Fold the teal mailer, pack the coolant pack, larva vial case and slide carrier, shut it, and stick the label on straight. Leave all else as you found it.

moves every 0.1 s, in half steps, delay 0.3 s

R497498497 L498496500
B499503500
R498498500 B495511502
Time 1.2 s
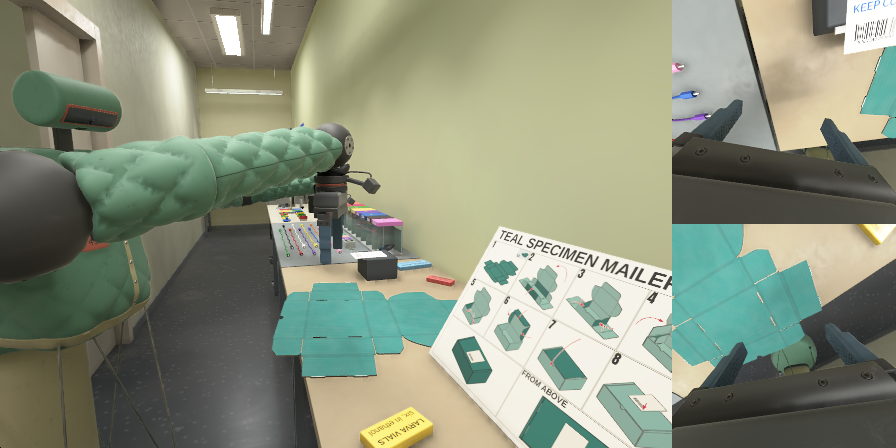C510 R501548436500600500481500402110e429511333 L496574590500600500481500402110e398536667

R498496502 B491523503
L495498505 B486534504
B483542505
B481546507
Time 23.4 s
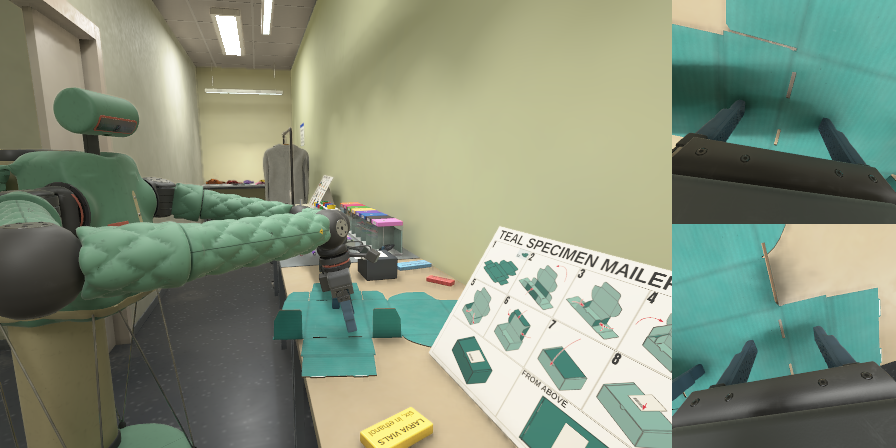C510 R511594448525597499501499400099e408533359 L502600505500600500502500400104e466559625

R498526502e508516508 L497504503
R498534500e507518506 L498492502
R498536500 L498470502
L498454502
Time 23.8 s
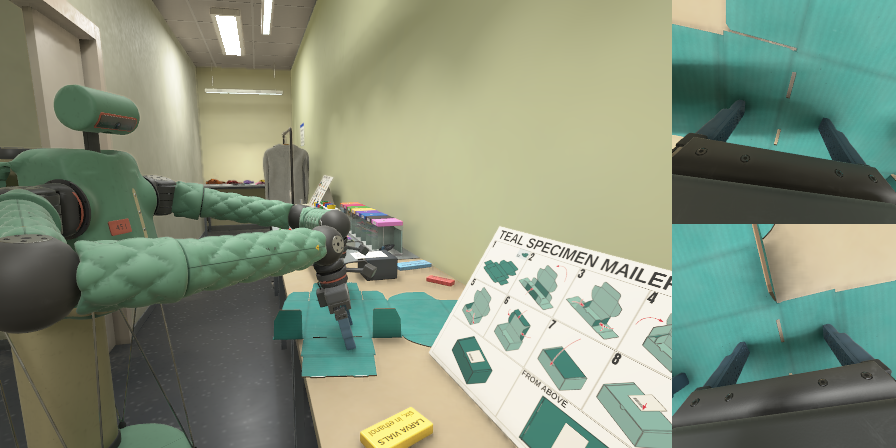C510 R510599448526597500501500400104e407534359 L502600505500600500502500400104e466558625

R498536500498500502500 L500462502
hold
hold
hold
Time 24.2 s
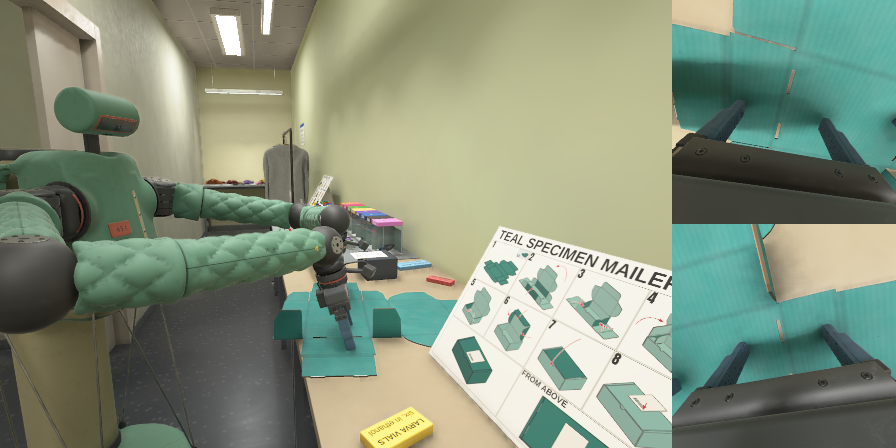C510 R510599448526596500501500400104e407534359 L502594505500600501502501400104e467555624

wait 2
L499498504
L499496504
hold
L500498502
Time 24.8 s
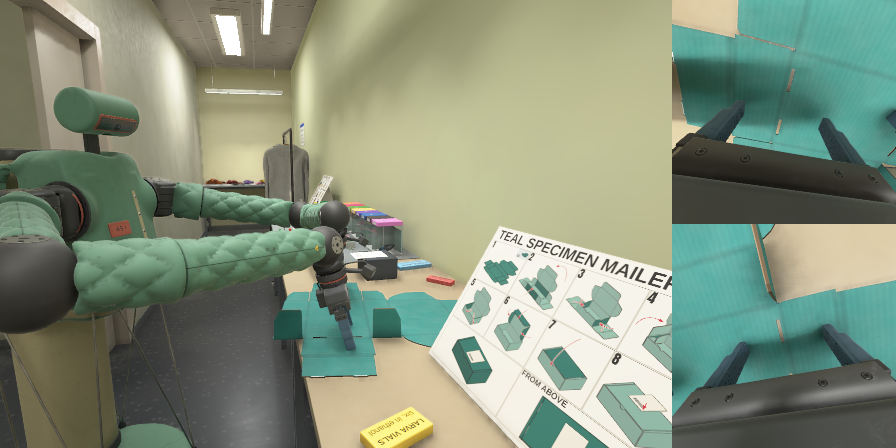C510 R510599448526596500501500400104e407534359 L502594505500600501502501400104e467555624

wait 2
L518498518500500500460
L539498535500500500460
L551500546498500500460
L552500544498500500460
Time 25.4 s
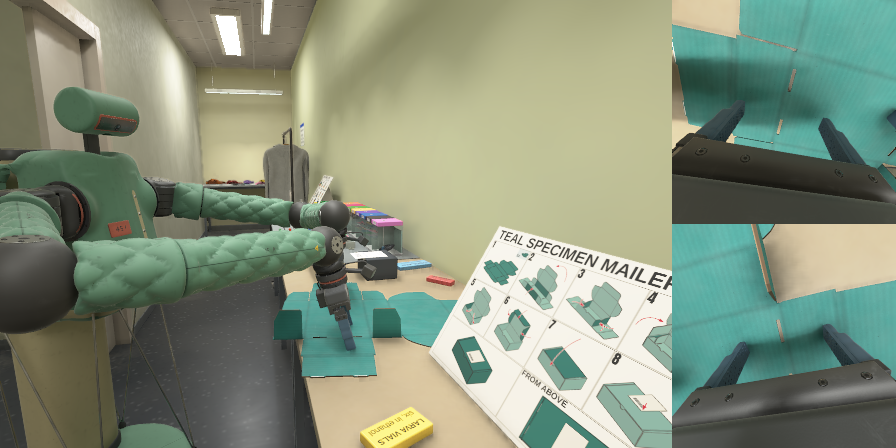C510 R510599448526596500501500400104e407534359 L502593505500600501502501400104e467555625

L552500544500500500460e494492519
L550498544500500500460
L550500544500500500460
L548502543498500500476
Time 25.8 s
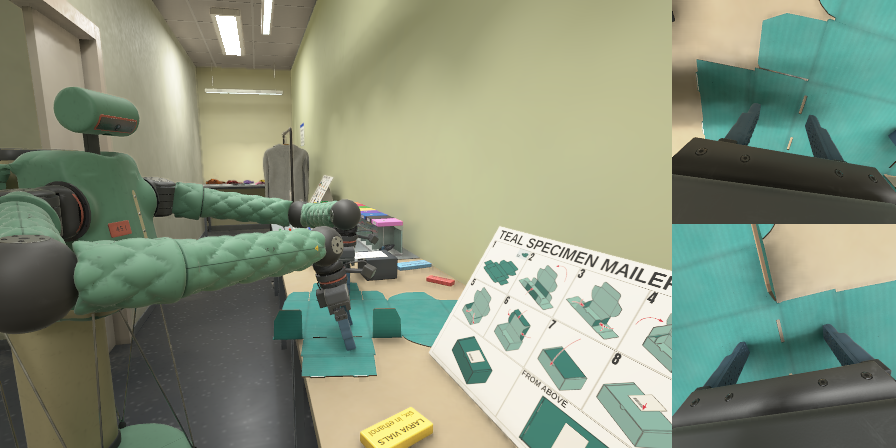C510 R510599448526596500501500400104e407534359 L512594514500600501502501400054e465554630

L550504544
L544508541
L531520527
L517532514
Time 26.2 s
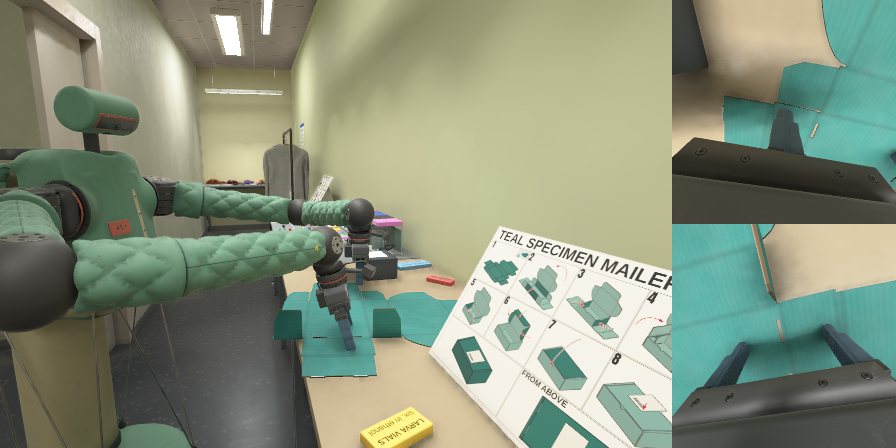C510 R510599448526596500501500400104e407534359 L523594523500600500502500400000e463553634

L505532503
L500522498
L500510490
L500502484
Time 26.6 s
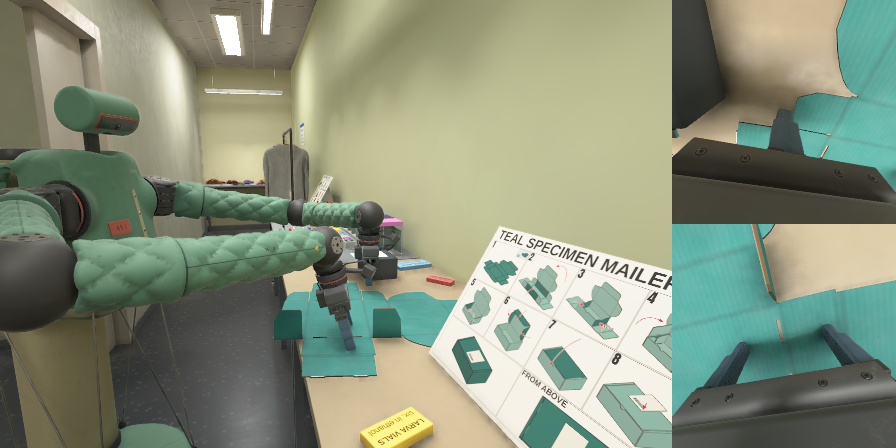C510 R510599448526596500501500400104e407534359 L528598528500600500502500400000e463555635

L499496485e508498481
L498490491e507494487
L499482494e504494493
L497474493
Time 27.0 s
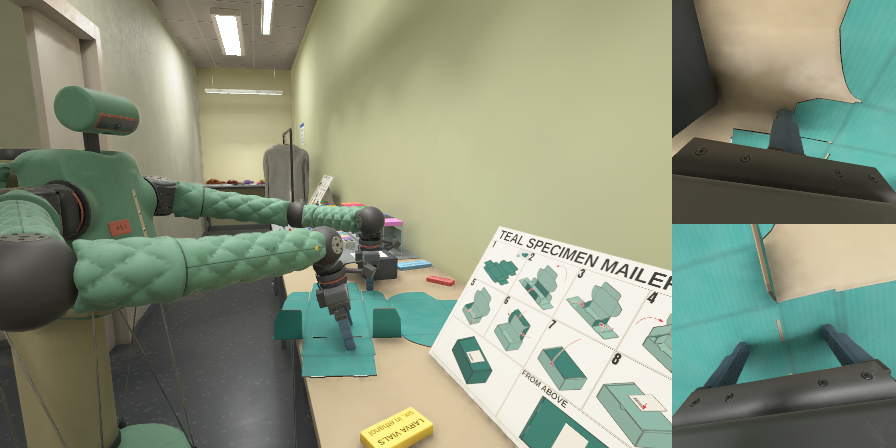C510 R510599448526596500501500400104e407534359 L529601526500600500502500400000e463555633

L498468489
L499466485
L499464479
L499462475
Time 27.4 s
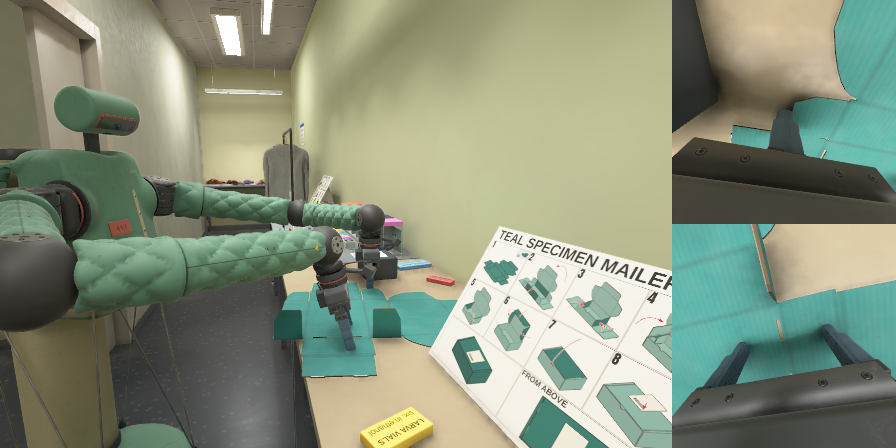C510 R510599448526596500501500400104e407534359 L529597526500600501502501400000e464553633

L499464469
L498468463
L498478454
L500488447
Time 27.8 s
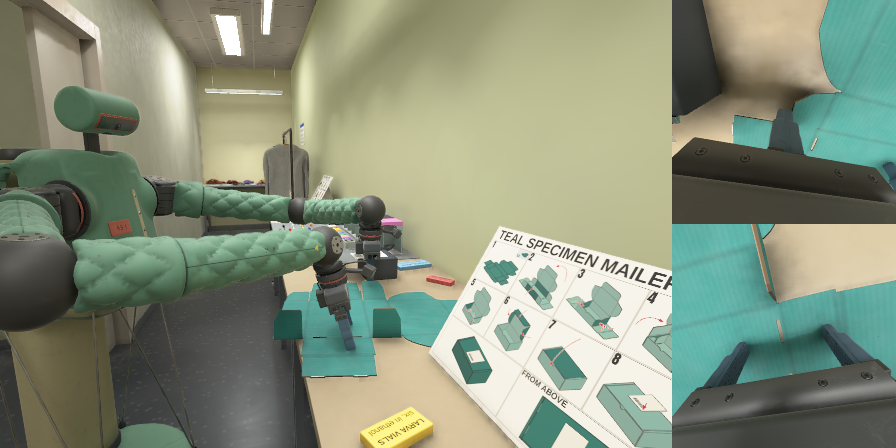C510 R510599448526596500501500400104e407534359 L529590523500600501502501400000e466550630

L500496436e517498444
L499498432e518496436
L499512430e517504432
L499526432
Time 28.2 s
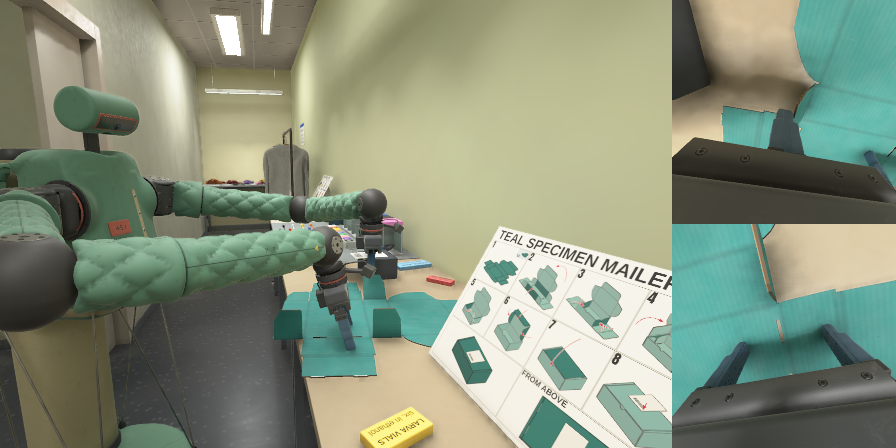C510 R510599448526596500501500400104e407534359 L529586514500600500502500400000e469549621

L501542443
L499548457
L499548475
L499538487
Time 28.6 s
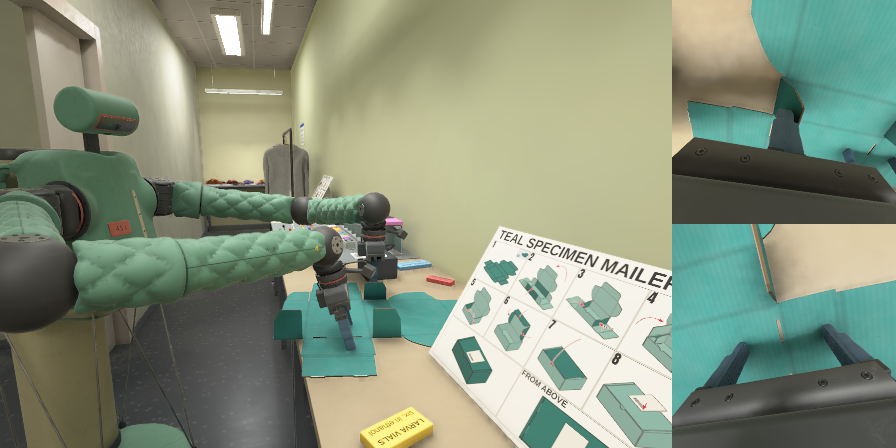C510 R510599448526596500501500400104e407534359 L529590499500600500502500400000e471551609

L500518498
L500500502
L499474512
L498446526e500476516
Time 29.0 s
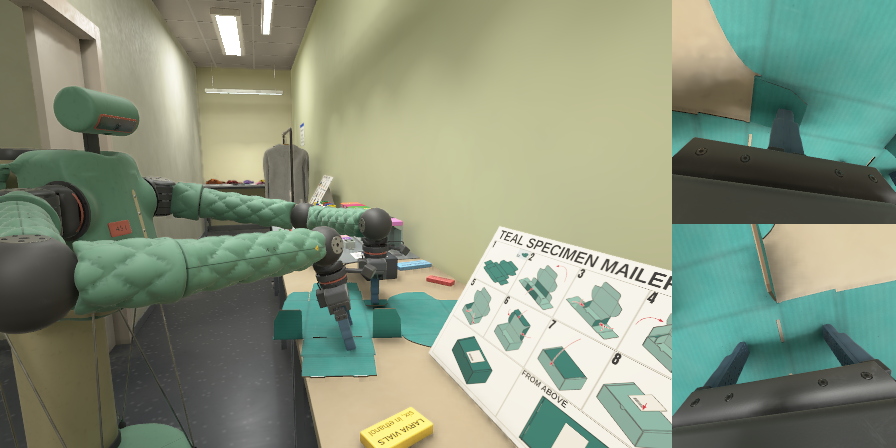C510 R510599448526596500501500400104e407534359 L529598495500600500502500400000e471554606

L499430543e500468529
L496436556e495474542
L485458577e488488561
L470476590e480496580
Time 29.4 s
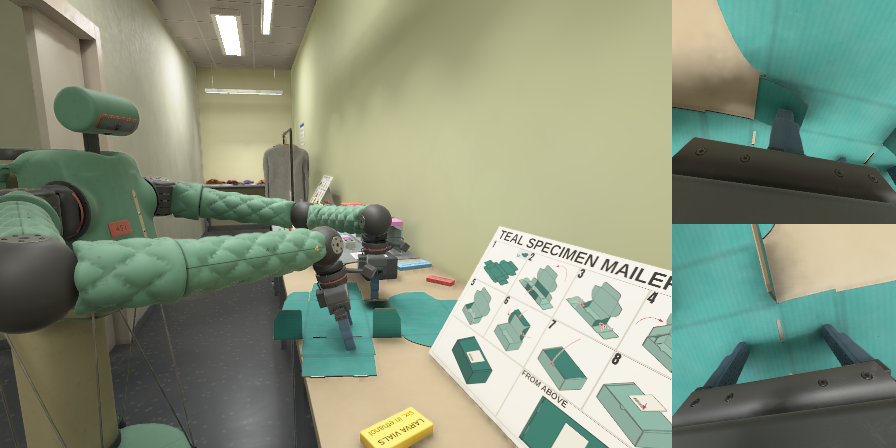C510 R510599448526596500501500400104e407534359 L529591498500600500502500400000e471550610

L440500577
L413510552
L396518534
L396518526e476522552
